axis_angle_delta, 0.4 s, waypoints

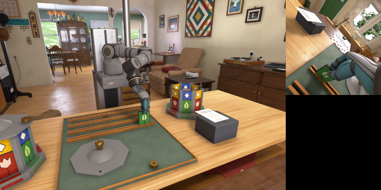R 631 0 80, 4 0 -100, 100 5 4, 0, tips 13 33 104, 17 46 105, 3 46 105. Base. Camera 1254 -265 381, -88 36 -32, 39 92 -2

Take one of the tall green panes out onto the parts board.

position: 0.0 0.0 -0.9; gripper: 0.3; thumb: 0.0 -0.1 0.0; index: 0.0 0.2 0.0; middle: 0.0 0.1 0.0
base: 0.0 0.0 0.0
